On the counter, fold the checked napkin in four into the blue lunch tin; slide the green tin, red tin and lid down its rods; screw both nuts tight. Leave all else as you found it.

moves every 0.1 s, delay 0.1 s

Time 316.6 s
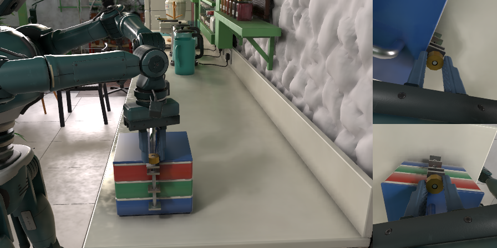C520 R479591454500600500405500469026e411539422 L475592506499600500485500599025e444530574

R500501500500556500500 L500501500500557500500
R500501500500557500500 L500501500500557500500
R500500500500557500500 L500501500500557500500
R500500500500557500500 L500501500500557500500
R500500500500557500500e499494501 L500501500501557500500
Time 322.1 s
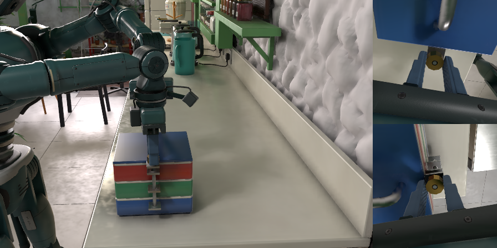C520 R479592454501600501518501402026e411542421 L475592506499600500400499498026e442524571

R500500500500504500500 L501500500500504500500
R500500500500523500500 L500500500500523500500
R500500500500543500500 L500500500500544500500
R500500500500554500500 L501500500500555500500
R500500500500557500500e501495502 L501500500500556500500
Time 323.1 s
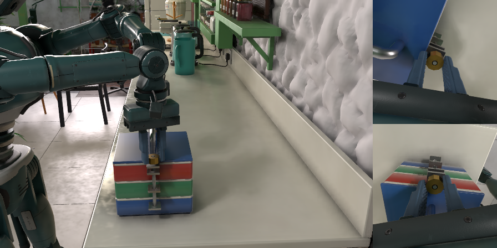C520 R479592454500600500405501469026e411539422 L475592506499600500486500599026e444530574

R500499500500557500500e500494502 L501500499500557500500
R500499500500557500500 L501500499500557500500
R500499500500556500500 L501500499500556500500
R500499500500556500500 L501500499500556500500
R500499500501557500500e500495501 L501500499500557500500
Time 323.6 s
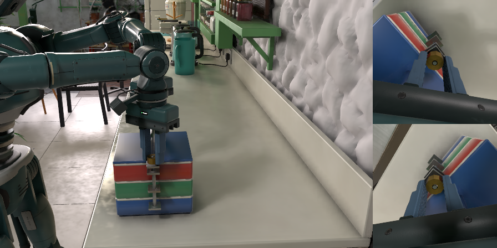C520 R479592454500600500424500565026e411537422 L475592506498600500577501563026e446534574

R500499500501557500500 L500500499500557500500
R500499500500557500500 L500500499499557500500
R500499500500557500500e499493502 L500500499499557500500
R500499500501557500500 L500500499500557500500
R500499500500557500500 L500500499500557500500
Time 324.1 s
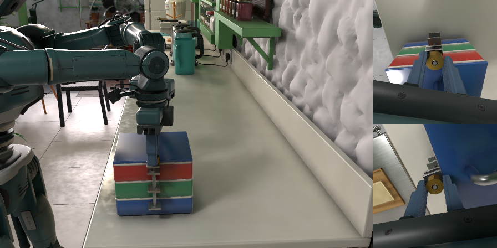C520 R479592454500600501517499599026e411535423 L475592506499600501594501466026e447537575

R500499500500557500500 L500500499500557500500
R500499500501557500500 L500500499500557501500
R500498500500557500500e499492502 L499500499500557501500
R500498500500557500500 L499500499500557500500
R500498500500557500500 L499500499500557500500
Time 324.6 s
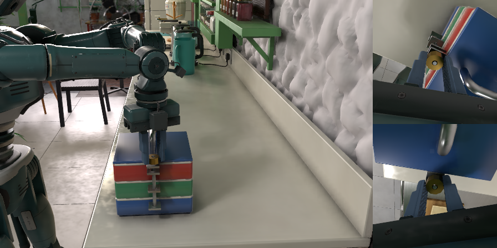C520 R479592454500600501593500536026e411532423 L475592506499600500520501402026e448540575

R500498500500557500500 L499499499500557501500
R500498500500553500500 L499499499500553500500
R500498500500534500500e499493503 L499499500500534500500
hold
L499499500500502500500
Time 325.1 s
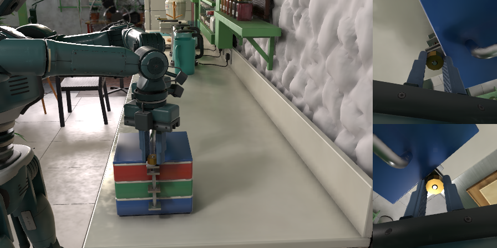C520 R479592454500600501590500457026e410530424 L475592506499600500442500418026e448542575

hold
R500498500500500500511 L499499500500500500511
hold
R500499500500500500500
hold
R500501500500496500500 L501501500500496500500
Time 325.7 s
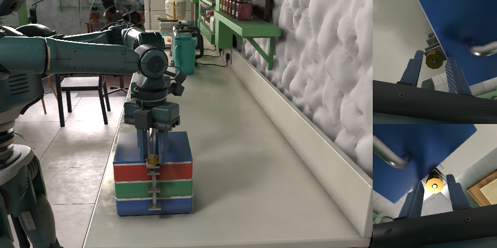C520 R479591454501600501590500457037e410529425 L475591506500600500442500419037e448542575

R499501500500477500500 L501501500500477500500e499495499
R499501500500456500500 L500500500500457500500
R499500499500446500500 L500499500500446500500
R500500499500444500500 L499500500500444500500
R500500500500444500500 L500500501500444500500
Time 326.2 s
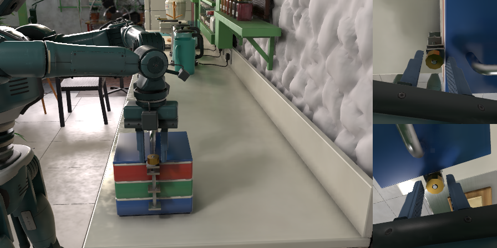C520 R479591454500600501600500508037e410531424 L475592506499600500490500400037e448540575

R500500500500443500500 L500500500500443500500
R500500500500443500500e500503499 L500500500500443500500
R500500500500443500500 L500500500500443500500
R500500500500443500500 L500500500500443500500
R500500500500443500500 L500500500500443500500
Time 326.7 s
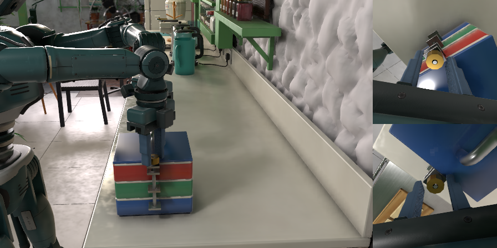C520 R479591454499600501545499589037e411534423 L475592506499600501580501440037e447538575

R500500500500443499500 L500500500500443500500
R500500500500444499500 L500500500500444499500e497491501
R500500500500444500500e500501500 L500499500500444499500
R500500500500443500500 L499499500500443500500
R500500500500444500500 L500500500499443500500
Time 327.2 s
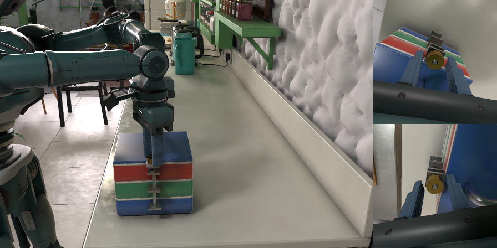C520 R479591454500600501447499585037e411536422 L475592506499600501593501538037e446535574

R500501500500444500500 L500501500500444500500
R500500500500443500500 L500500500500444500500
R500500500500443500500 L500499500500444500500
R500500500500444500500e500500500 L500500501500443500500
R500500501500444500500 L501500500500443500500
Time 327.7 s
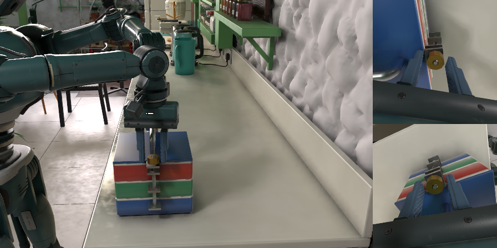C520 R479591453500600500400500498037e411539422 L475592506499600500515500599037e445532574

R500500501500443500500 L500500500500443500500
R500500500500443500500 L500499500500444500500
R500500499500444500500 L500500500500444500500e495488496
R500500500500444500500 L500500499500443500500
R500500500500443500500 L500500500500443500500
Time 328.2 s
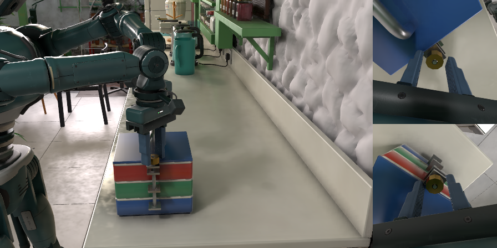C520 R479591454501600500450501413037e411540421 L475592506499600500423499564037e443527573

R500500500500447500463 L500500500500448500463
R500500500500466500500 L500500500500466500500
R500500500500487500500
L500500500500498500500
R500500500500504500500 L500500500500504500500
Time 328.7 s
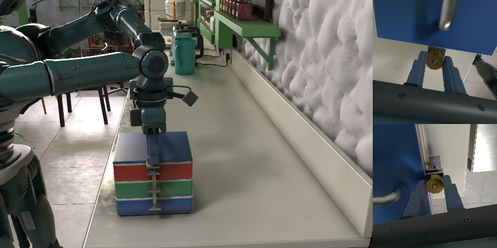C520 R479591454501600501519501402026e411542421 L475592506499600500400499498026e442524571

R500500500500523500500 L500500500500523500500
R500500500500544500500e501494502 L500500500500544500500
R500500500500555500500 L500500500500555500500
R500500500500556500500 L500500500500556500500
R500500500500556500500 L500500500500556500500
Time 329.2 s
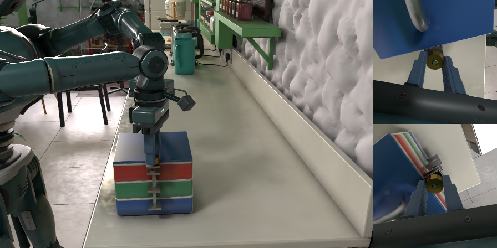C520 R479591454501600501467501406025e411540421 L475592506499600500413499549025e443527573

R500500500500557500500 L500500500500556500500
R500500500500557500500e499494501 L500500500500557500500
R500500499500557500500 L500500500500557500500
R500500499500557500500 L500500500500557500500
R500500499500557500500 L500500500500557500500
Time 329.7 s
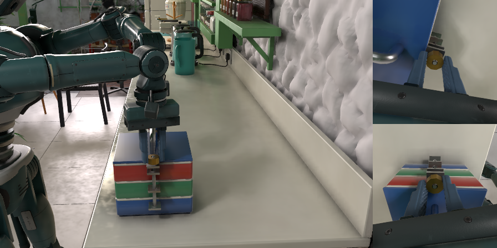C520 R479591454500600500402500479025e411539422 L475592506499600500496500600025e445531574

R500500500500556500500 L500500500500556500500
R500500500500556500500e500494502 L500500500500556500500
R500499500500557500500 L500500500500556500500
R500499500500557500500 L500500499500557500500
R500499500500556500500 L500500499500557500500
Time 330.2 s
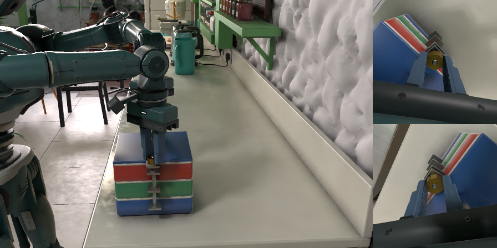C520 R479592454500600500432500573025e411537422 L475592506498600500584501555025e446535575

R500499500501557500500 L500500499500557500500
R500499500501557500500e499493501 L499500499500557500500e500501499
R500499500501557500500 L499500499500557500500
R500499500500557500500 L499500499500557500500
R500499500500556500500 L499499499500557500500
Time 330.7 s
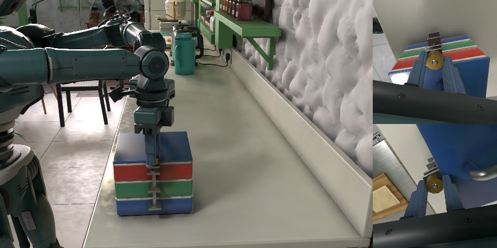C520 R479592454500600501527499596025e411534423 L475592506499600501590501457025e447537575

R500499500500556500500 L499499499500556500500
R500499500500556500500e498492502 L499499499500556501500
R500499500501557500500 L499499500500557501500
R500499500501557500500 L499499500500557500500
R500499500500557500500 L499499500500557500500
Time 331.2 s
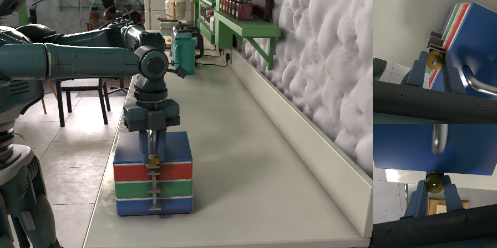C520 R479592454500600501596499527025e410532424 L475592506499600500510500400025e448540575

R500499500500553500500 L499499500500553500500
R500499500500534500500 L499499500500534500500
R500499500500513500500 L499499500500513500500
hold
hold
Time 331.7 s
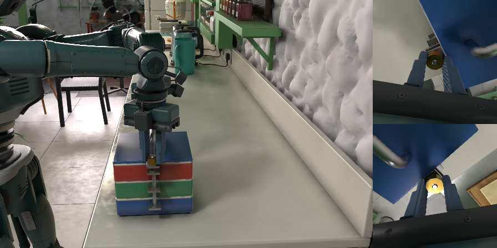C520 R479592454500600501590500457025e410530424 L475592506500600500442500418025e448542576

R500499500500500500512 L499499500500500500512
hold
R500499500
hold
R500501500500496500500 L500501500500496500500
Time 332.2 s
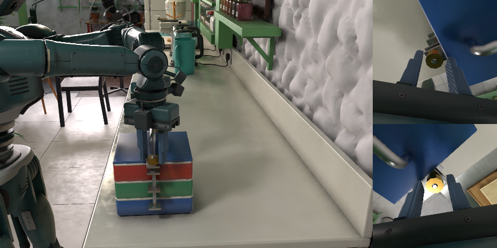C520 R479591454501600501590500456037e410530424 L475592506500600500442500419037e448542576

R500501500500477500500e499499500 L500500500500477500500
R499500500500456500500 L500500501500456500500
R500499500500445500500 L500500501500445500500
R500500499500444500500 L500500500500444501500
R500501500500443500500 L500500500500443501500
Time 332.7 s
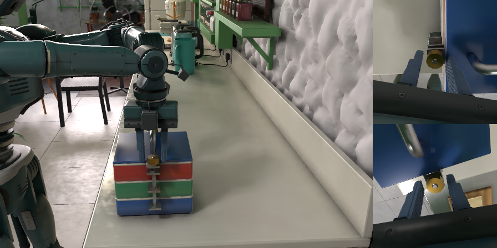C520 R479591454500600502600500507037e410531424 L475592506500600500490500400037e448541576

R500500500500443500500 L500500500500443500500e498492500
R500500500500443500500 L499500500500444499500
R500500500500443499500 L499499500500444500500
R500500500500444499500e500502499 L500500500500443500500
R500500500500444500500 L501500500500443500500
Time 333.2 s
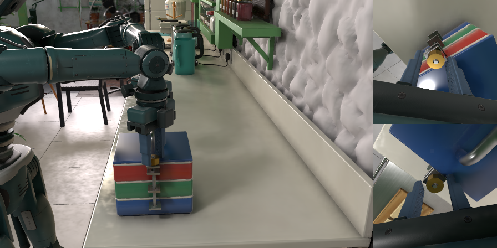C520 R479591454500600501545499589037e411535423 L475592506499600500580501440037e447538575

R500500500500443500500 L500500500500443500500
R500501500500443500500 L500500500500443500500
R500500500500443500500 L500500500500443500500
R500500500500443500500 L500500500500444500500
R500500500500444500500e499501499 L500499500500444499500
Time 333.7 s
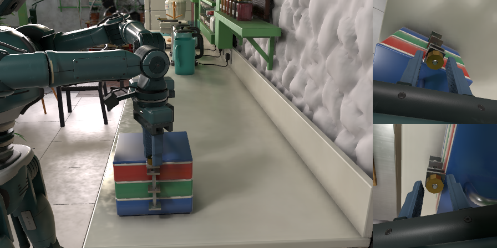C520 R479591454499600501447499585037e411537422 L475592506498600500593501538037e447536575

R500500500500444500500 L500500500500443499500
R500500500500443500500 L500500500500443500500
R500500500500443500500 L500500500500444500500e496491498
R500500500500443500500 L500499499500444500500
R500500500500444500500 L500500500500443500500
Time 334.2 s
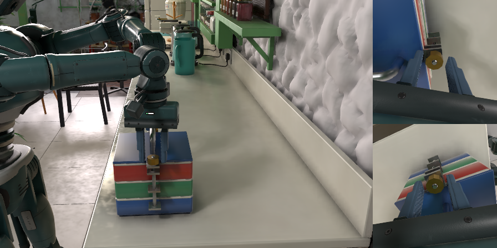C520 R479591454500600500400500498037e411539422 L475592506499600500516500599037e445532574

R500500500500444500500e499501499 L500500500500443500500
R500500500500444500500 L500500500500444500500
R500500500500443500500 L500500500500444500500
R500501500500443500500 L500500500500443500500
R500500500500443500500 L500500500500443500500
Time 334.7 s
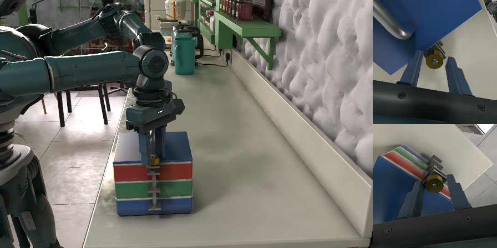C520 R479591454501600500450501413037e411540421 L475592506499600500423499564037e444528573

R500500500500447500463e499501499 L500499500500447499463
R500500500500466500500 L500500500500466500500
hold
hold
R500500500500504500500 L499500500500504500500
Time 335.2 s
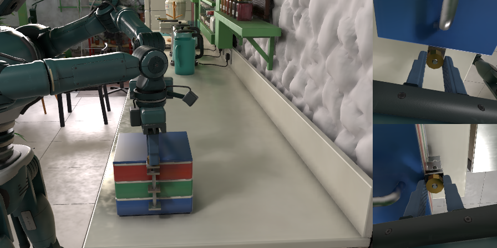C520 R479591454501600501519501402026e411541421 L475592506499600500400499498026e442525572

R500500500500523500500 L499500500500523500500
R500500500500544500500 L499500500500544500500
R500500500500554500500 L499500500500555500500
R500500500500556500500e501494502 L499500500500557500500
R500500500500557500500 L499500500500557500500
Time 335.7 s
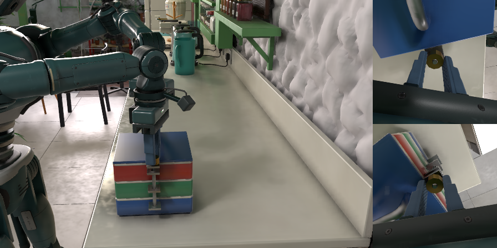C520 R479591454501600501468501405026e411541421 L475592506499600500412499548026e443527573

R500500500500557500500 L499500500500558500500
R500500500500556500500 L499500500500558500500
R500500500500557500500 L499500500500558500500
R500499500500557500500e500494502 L499500500500558500500
R500499500500557500500 L499500500501557500500
